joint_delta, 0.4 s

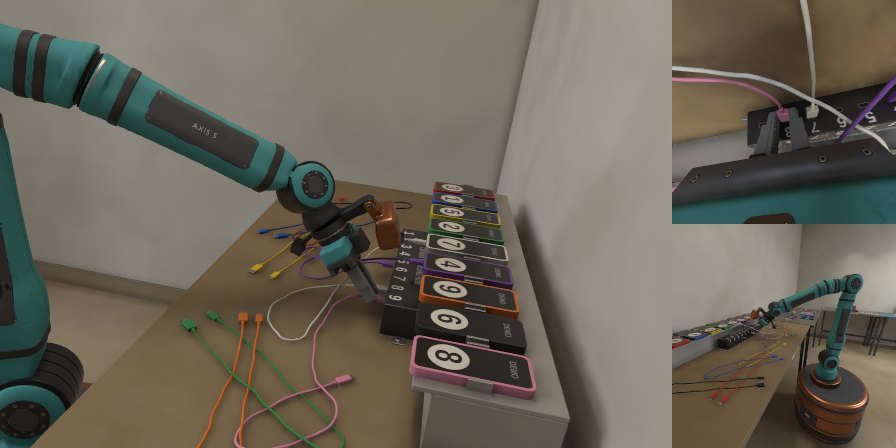R joints -10 -10 125 -29 33 45, 647 44 41, 59 -16 -79, 26 97 0, 15. Camera 494 -807 513, 8 92 -37, 99 -5 10

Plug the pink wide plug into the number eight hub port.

R506511491502495494485
